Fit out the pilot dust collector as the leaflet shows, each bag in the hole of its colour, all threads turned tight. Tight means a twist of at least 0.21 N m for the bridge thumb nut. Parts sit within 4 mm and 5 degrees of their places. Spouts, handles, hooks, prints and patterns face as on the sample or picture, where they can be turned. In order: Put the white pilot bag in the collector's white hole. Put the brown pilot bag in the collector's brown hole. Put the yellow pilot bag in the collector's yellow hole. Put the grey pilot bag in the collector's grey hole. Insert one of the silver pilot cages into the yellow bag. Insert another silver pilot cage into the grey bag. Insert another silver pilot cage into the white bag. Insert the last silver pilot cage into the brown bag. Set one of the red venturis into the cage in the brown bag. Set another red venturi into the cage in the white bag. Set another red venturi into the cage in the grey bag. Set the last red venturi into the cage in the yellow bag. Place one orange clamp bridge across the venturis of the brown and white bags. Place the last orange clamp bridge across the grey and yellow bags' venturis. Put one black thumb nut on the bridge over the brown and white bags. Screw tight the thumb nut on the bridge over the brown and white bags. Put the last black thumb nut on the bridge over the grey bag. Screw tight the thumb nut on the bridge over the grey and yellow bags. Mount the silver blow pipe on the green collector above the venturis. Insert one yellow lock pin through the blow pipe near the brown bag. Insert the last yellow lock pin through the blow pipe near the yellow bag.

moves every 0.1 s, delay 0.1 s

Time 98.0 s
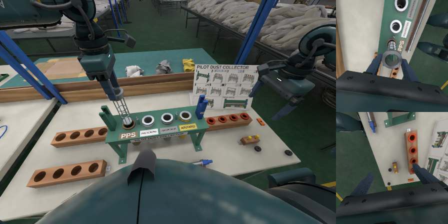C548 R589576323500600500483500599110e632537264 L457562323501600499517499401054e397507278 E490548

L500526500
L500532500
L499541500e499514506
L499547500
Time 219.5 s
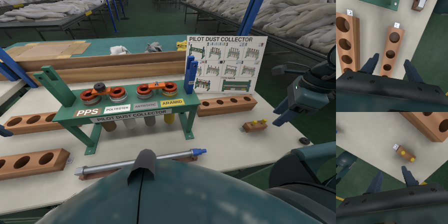C548 R596578310499600500553500585052e634547251 L384576282500600501517501401070e367540211 E490548

R543521499500480499500e500500473
R547523499501481499500e500496471
R550525499501482500500
R551526500501484500500
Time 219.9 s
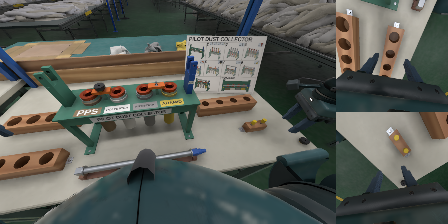C548 R615587309500600500528500596052e634549239 L384576282500600501517501401070e367540211 E490548

R551526500500486499500
R549526500500487499500e499502494
R547526500500489500500e499504497
R539523500501492500500
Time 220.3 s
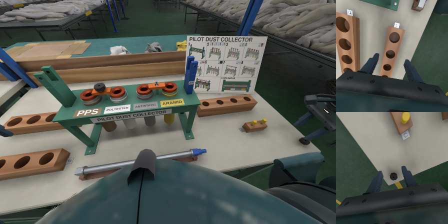C548 R637598309501600500508500600052e633549234 L384576282500600501517501401070e367540211 E490548

R528519500500494499500
R515512500500496499500
R506505500
hold
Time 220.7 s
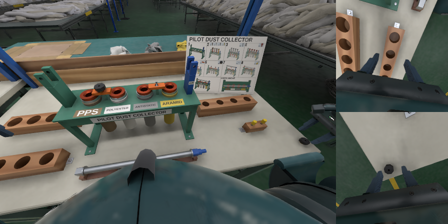C548 R647605308501600500500500600052e633549235 L384576282500600501517501401070e367540211 E490548

hold
hold
hold
R500504497500503500500
R500508494500506500500
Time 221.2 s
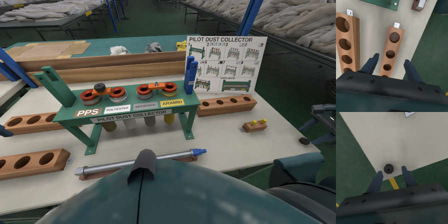C548 R647605308501600500500500600052e633549235 L384576282500600501517501401070e367540211 E490548

R501511493500506500500
R501511495500505500500
R500512497
R500511499
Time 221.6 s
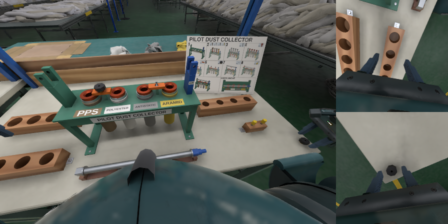C548 R648610306501600500508500600052e633549233 L384576282500600501517501401070e367540211 E490548

R500507500
hold
hold
R500500500500500500469
hold
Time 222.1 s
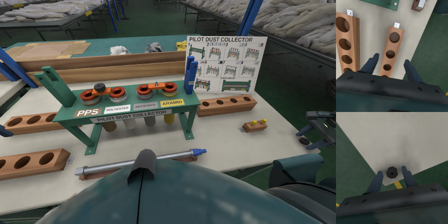C548 R648612306501600500508500600052e633549233 L384576282500600501517501401070e367540211 E490548

hold
hold
hold
hold
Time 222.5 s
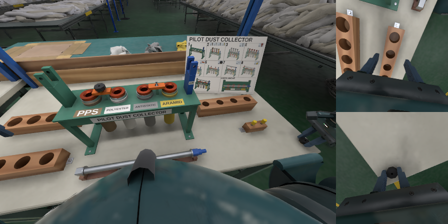C548 R648613306501600500508500600029e633549233 L384576282500600501517501401070e367540211 E490548

hold
hold
R499494501
R496487501e499504498
R487482502500497500500
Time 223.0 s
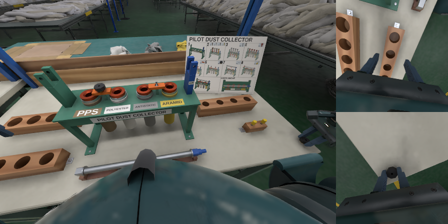C548 R647611306501600500508500600028e633549233 L384576282500600501517501401070e367540211 E490548

R476479502500495500500
R465475503500493500500
R458472504500492501500
R454471505500490501500e501500509
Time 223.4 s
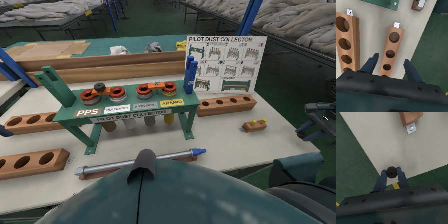C548 R636601307501600500501500600028e632550232 L384576282500600501517501401070e367540211 E490548

R453471505499488500500e502500514
R452471505500485500500
R453472505500483501500
R456474505500482501500
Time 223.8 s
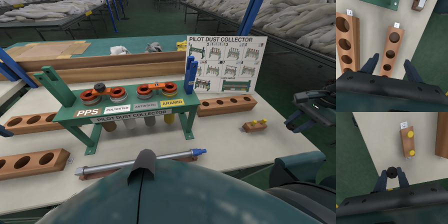C548 R616589309501600501482499598028e633548237 L384576282500600501517501401070e367540211 E490548

R458476505499482500500
R462477504499481500500
R465479504500481501500
R468481504500481501500
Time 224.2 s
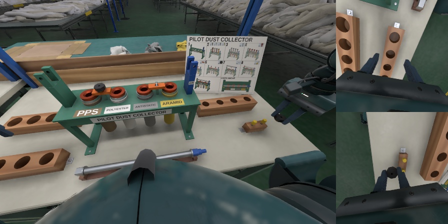C548 R598579312501600500456500590028e634543247 L384576282500600501517501401070e368540211 E490548

R469481503500481500500
R470482503500481500500
R472483503500481501500
R473484503500481501500
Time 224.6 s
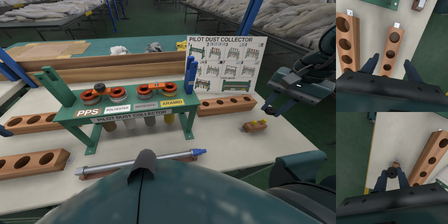C548 R585571313500600501433500574028e633538258 L384576282500600501517501401070e367540211 E490548

R473484503500481500500
R474485503500481500500
R475485503500481500500
R476484503500481501500e491484520
